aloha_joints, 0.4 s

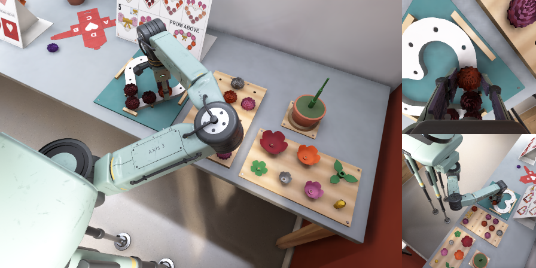R joints 55 108 -84 116 -71 87 -73, 650 44 871, 0 0 -100, -71 -71 0, 49. Torso joints 591. Base. Camera 193 -352 1590, 43 23 -87, 46 -89 -1
[0.953, 1.883, -1.471, 2.028, -1.246, 1.521, -1.276, 0.41, 0.591, 0.000, 0.000, 0.000]

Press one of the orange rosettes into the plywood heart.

[0.949, 1.865, -1.501, 2.039, -1.276, 1.500, -1.269, 0.35, 0.591, 0.000, 0.000, 0.000]
